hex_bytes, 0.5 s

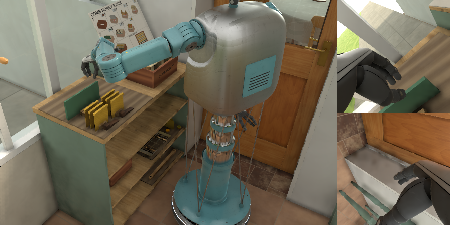R 506 1214 1573, 54 52 -66, 63 27 73, 96, tips 15 -12 123, 21 106 124, 4 106 125. L -358 848 1484, -4 100 2, 86 5 -51, 19, tips 15 -30 124, 24 -64 125, 6 -64 125. Base. Camera 1822, 2 58 81, 100 -3 0

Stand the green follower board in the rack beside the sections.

8008008008008008000008008008008008008008008008004DB7A595A800800800CED800800800800800800800800800800800800
